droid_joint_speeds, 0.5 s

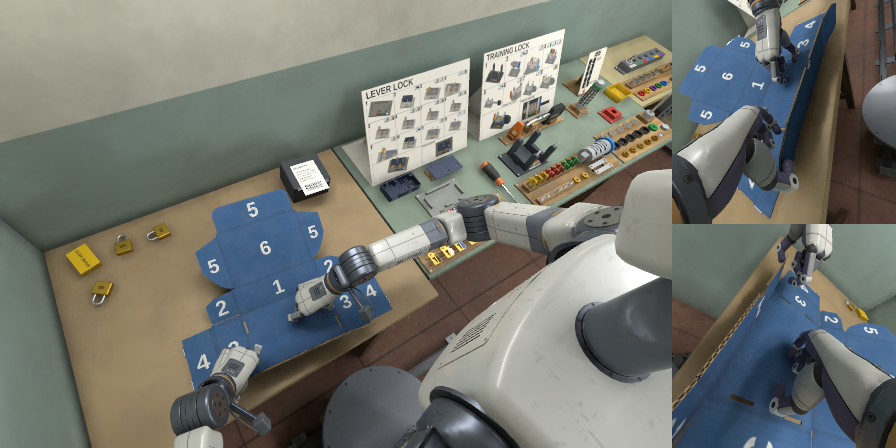R joints 35 22 -79 97 37 -48 4, 388 65 -1, 0 0 -100, 36 93 0, 28, tips 16 17 106, 16 77 107, 6 44 74, -10 40 66, -21 39 59. L joints -6 61 -25 112 74 -46 -42, 367 276 34, -2 3 -100, -47 88 3, 28, tips 16 -17 107, 16 -77 108, 6 -44 74, -10 -40 66, -21 -39 60. Torso joints 799. Base. Camera 197 306 934, 32 -43 -84, -67 -73 12

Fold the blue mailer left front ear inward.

[0.00, 0.00, 0.00, 0.00, 0.00, 0.00, 0.00, 0.65, 0.000, 0.000, 0.000, 0.000, 0.000, 0.000, 0.000, 0.000, 0.000, 0.000, 0.000, 0.000, 0.000, 0.000, 0.000, 0.52, -0.34, -0.20, -0.37, 0.40, -0.50, -0.73, 0.70, 0.000, 0.000, 0.000, 0.000, 0.000, 0.000, 0.000, 0.000, 0.000, 0.000, 0.000, 0.000, 0.000, 0.000, 0.000, 0.000, 0.000, 0.000, 0.000]
